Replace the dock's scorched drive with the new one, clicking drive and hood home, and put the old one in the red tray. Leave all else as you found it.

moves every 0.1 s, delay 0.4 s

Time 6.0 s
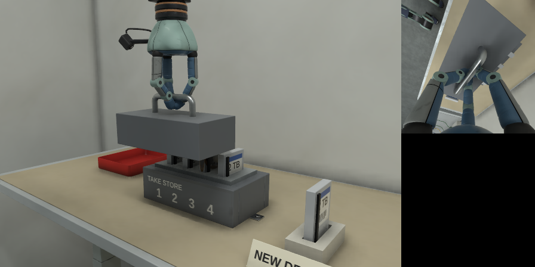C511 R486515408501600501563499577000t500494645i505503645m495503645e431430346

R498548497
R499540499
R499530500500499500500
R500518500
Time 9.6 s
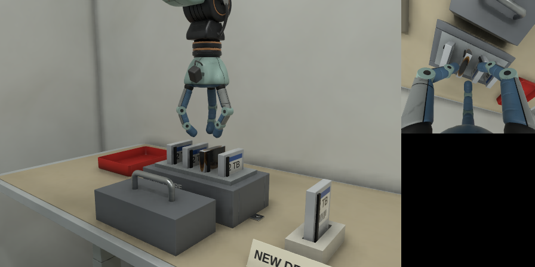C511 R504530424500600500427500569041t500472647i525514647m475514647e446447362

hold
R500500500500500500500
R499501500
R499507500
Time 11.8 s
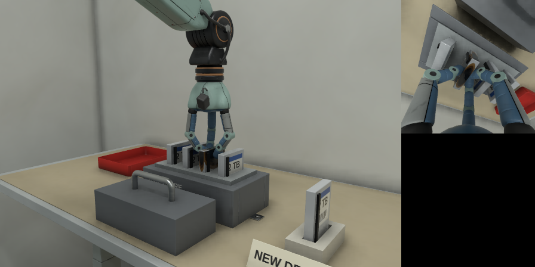C511 R505542425500600500423500564007t500481646i505506641m494506642e449452365

R499495501
R499492501i483482484m519482482
R499485501
R499477501
R499466501
R500458500
R500454500t500530481i484482485m518481483
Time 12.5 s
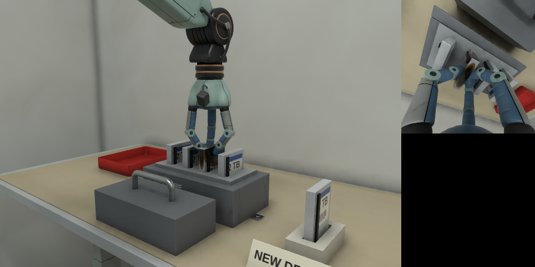C511 R505540425500600500423500564007t500481646i505506641m494506642e448452364

R500454500
R500464500
R501475500t500531480i485481485m517481483
R501488500
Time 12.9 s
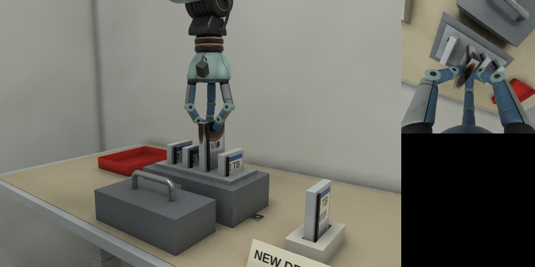C511 R505525426500600500423500563007t500481646i505506642m494506642e447448363

R500496500
hold
Ri486481486m516481484
R500500501
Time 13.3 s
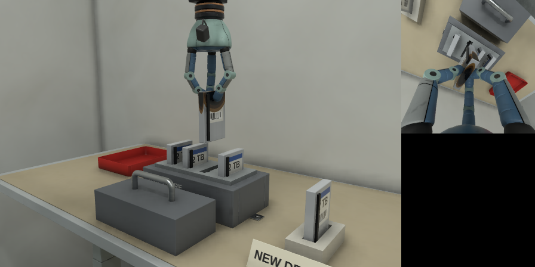C511 R505511426500600500423500563007t500481646i505506642m494506642e446447361

R497500505501500501500
R492500511503501503500i487481486
R485500521506502505500
R479501531508503507500t500529483i478484480m523484479
R475501537509504509500
R473501540510505510500
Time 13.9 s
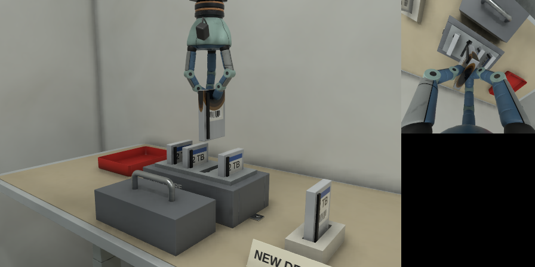C511 R505511427499600501423499563007t500481646i505506642m494506642e446447362

R473502541511505510500
R472504541512504510500
R473509539512504510500
R473512539512504510500
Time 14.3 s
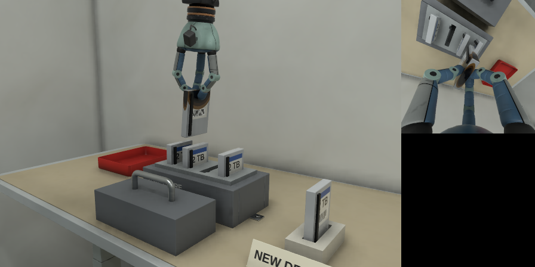C511 R496511439490599511426485566007t500482646i505507642m494507642e446450365

R474518538511504510500
R475522537511505510500
R475523536511505510500
R475523536512504510500
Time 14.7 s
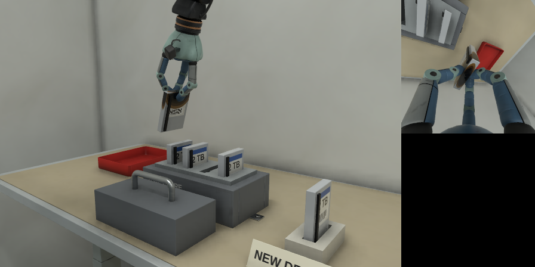C511 R483513457477593528434464566007t500482646i505507642m495507642e445455370

R474525536512504510500
R475524536511505510500
R477523534510505510500
R480520530510504508500
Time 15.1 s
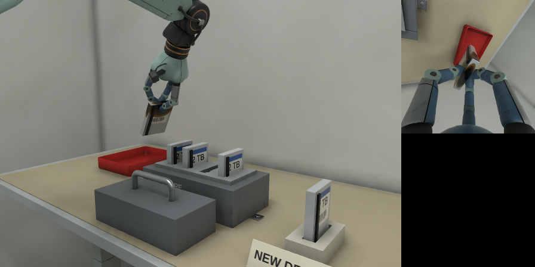C511 R472521474466583544445445563007t500482646i505507642m495507642e444460375

R485515522508503506500
R490509514505502504500
R496504506503501502500
hold
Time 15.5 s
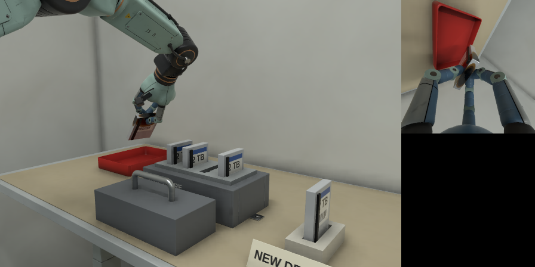C511 R460531490458569558459428556007t500482646i505507642m495507642e443468381

hold
R500500500
R500501500
R500506500
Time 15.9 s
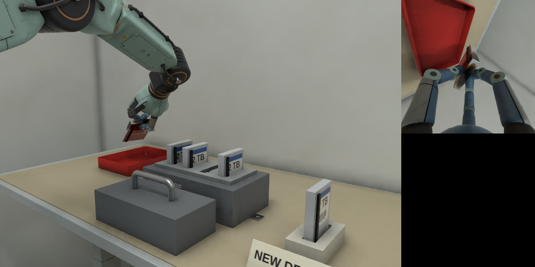C511 R455536497455562565465421551007t500482646i505507642m495507642e443472384

R500513501
R500523502
R500529502
R500527501
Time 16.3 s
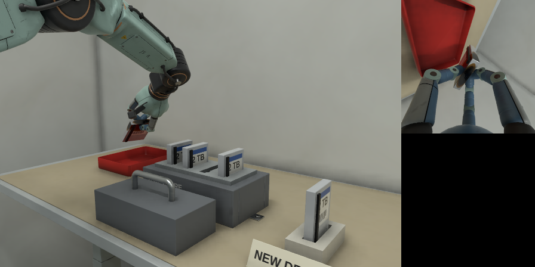C511 R455536497455562565465421551007t500482646i505507642m495507642e443472384

R500519500
R500511499
R500506500t500522488i483487486m518487485
R500504500t500508497i494495496m506495496
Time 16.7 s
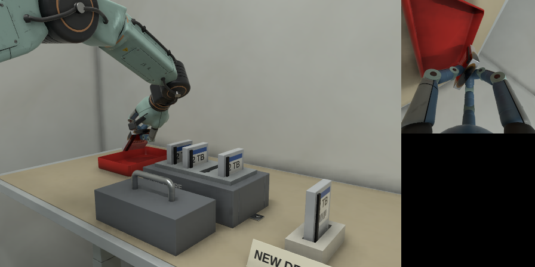C511 R455545498455562565465421551007t500482646i505507642m495507642e443477386

Rt500499500i501500500m499500500
R500501500t500497500i503502500m498502500
Rt500496499i504502500m496502500
Rt500489499i514506502m486506502
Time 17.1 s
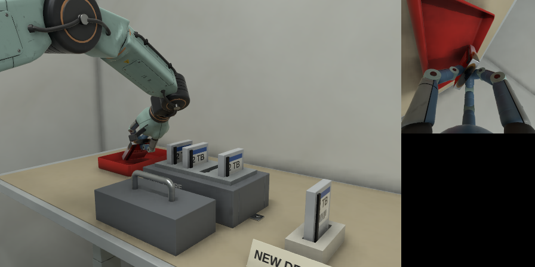C511 R455551498455562565465421551007t500482646i505507642m495507642e444480387

Rt500488500i515506504m485506503
Rt500490500i513505503m487505503
Rt500494500i508503502m492503502
Ri505501501
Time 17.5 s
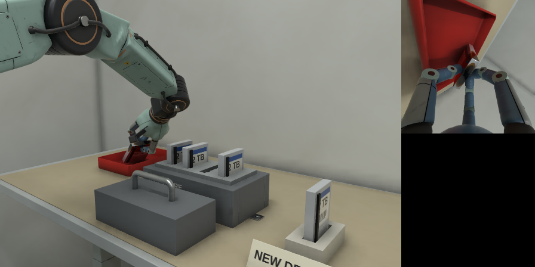C511 R455552498455561565465421551015t500477646i508509642m492508643e444481387

Rt500501500
hold
R501500499t500504500
R502500497t500504500
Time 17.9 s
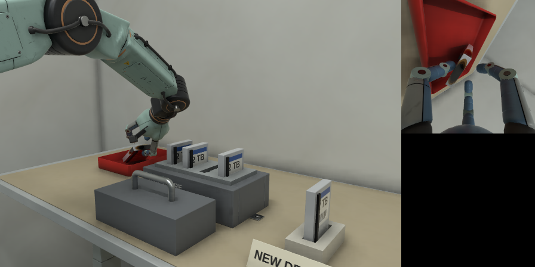C511 R455552498455561565465421551045t500463646i523514646m476514646e444481387

R504499494t500504500
R506498491t500503500
R508494488i498499499m502498499
R509485486t500510497i487493495m513492495
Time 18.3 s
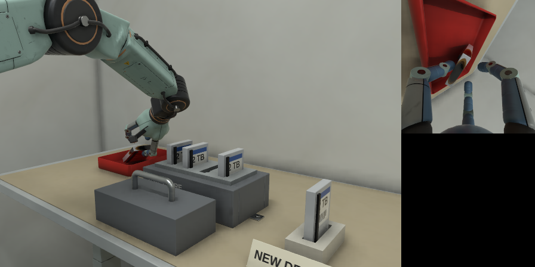C511 R456552498455561565465421551047t500464646i526515646m475515646e444481387

R510476485t500516494i479488491m521488491
R512468483499499499500t500516494i481489491m519489491
R515466480497498498500t500495503i510506505m489506505
R521469473495498496500i517510508m483510508
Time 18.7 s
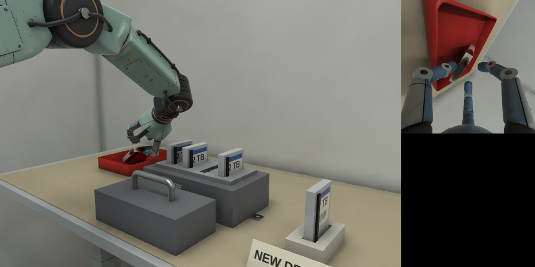C511 R458551494455561565465421551045t500467647i525514646m475515646e445477385

R525475468494498495500
R528479464493497494500
R530483461492497494500
R531486460492497494500
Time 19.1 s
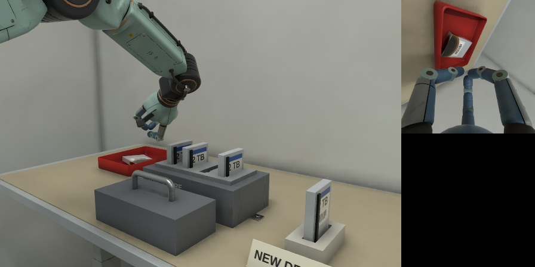C511 R464538487456563564464422552011t500481642i509505640m491505640e446467379

R531491460492497493500
R532495459492496493500
R531498459493496493500
R532500459492497493500
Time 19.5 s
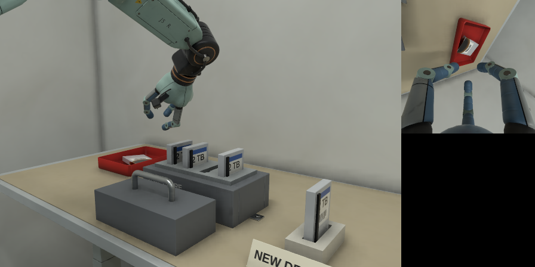C511 R476529471460573556456431557041t500471647i524514647m476514647e448458371

R532500459492497493500
R532500459492497494500
R532500459492497494500
R532500459492497493500
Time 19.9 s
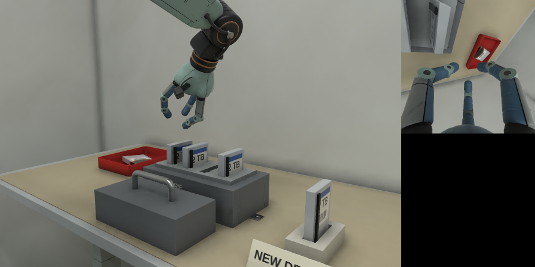C511 R490526453465582546446443562041t500471647i525514647m476514647e451454364

R531500459492497493500
R532500459492497493500
R532501459492497493500
R532501459493497493500
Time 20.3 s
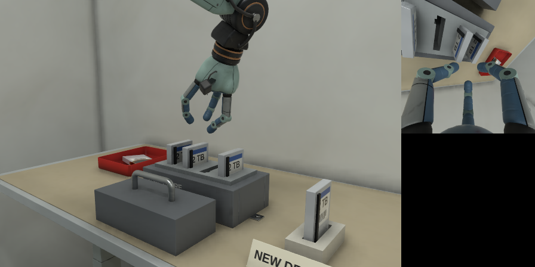C511 R504526434472589535439455565041t500471647i525514647m476514647e455453359

R531501459493497493500
R530503460492497493500
R531507460492497493500
R531511460492497493500
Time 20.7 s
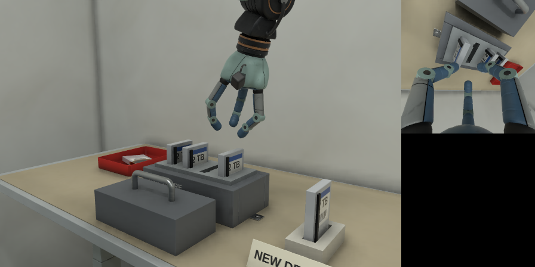C511 R518527416480595524432469566041t500471647i525514647m476514647e459452354

R530513461492497494500
R528514464493498494500
R524513469494498494500
R516508479496498496500
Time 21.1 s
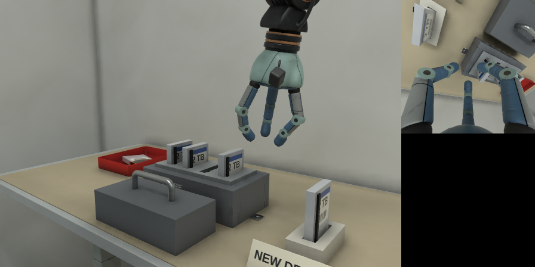C511 R532528398489599513426483566041t500471647i525514647m476514647e463453349

R509505488497499497500
R504502495
hold
R500500500
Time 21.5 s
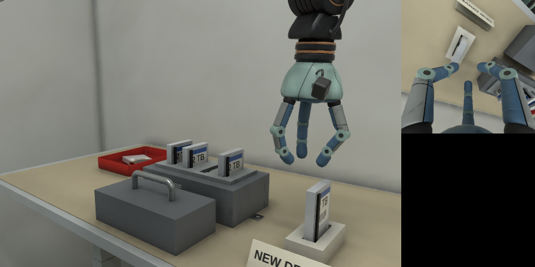C511 R544534382497600503423496564041t500471647i525514647m476514647e467456346

hold
R500503500
R500508500
R500515500
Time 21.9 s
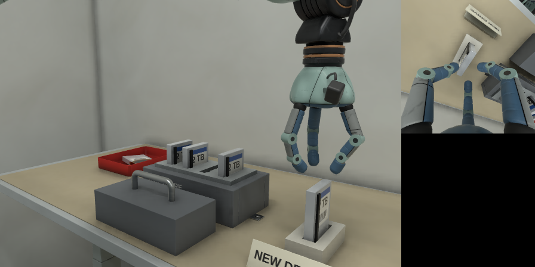C511 R547535378500600500423500563041t500471647i525514647m476514647e468456345

R500522500
R500523500
R500516501
R500509501t500510500i492495500m509495500
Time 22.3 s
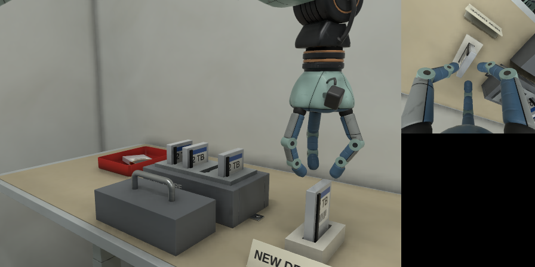C511 R547537378500600500423500563041t500471647i525514647m476514647e468457345

R500504500t500512500i490494500m511494500
R500502500t500513500i489494500m511493500
Rt500505499i495497499m504497499
Rt500511494i487492492m513491491
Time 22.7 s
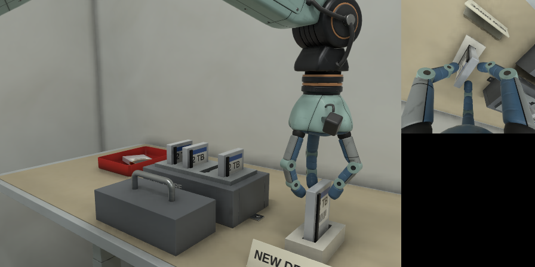C511 R547546378500600500423500563040t500472647i524514647m476514647e469459346

Rt500521487i476484482m525484481
Rt500528482i471481475m530480474
Rt500528481i480482481m521482481
R500499500t500530481i481481483m519481483
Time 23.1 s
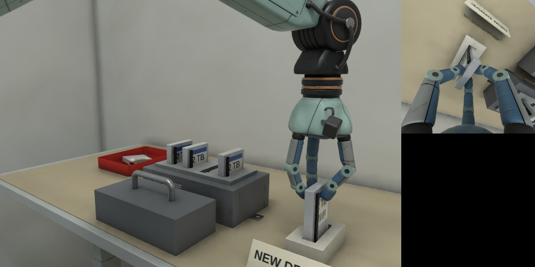C511 R547546378500600500423500563019t500482647i515510647m485510647e470460346

Rt500529482m519480483
Ri482480483
Ri482479482m518479482
R500498500
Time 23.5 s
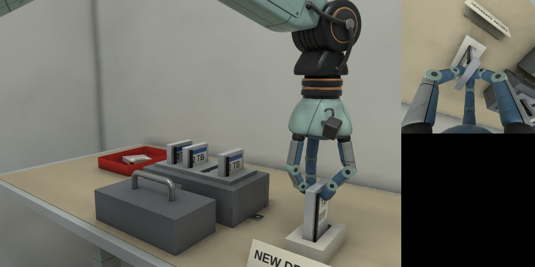C511 R547547378500600500423500563008t500483646i506508642m495508642e470460346

R500497500
R500495500t500529481i483479483m517478483
R500490500
R500481500i484479483m516478483
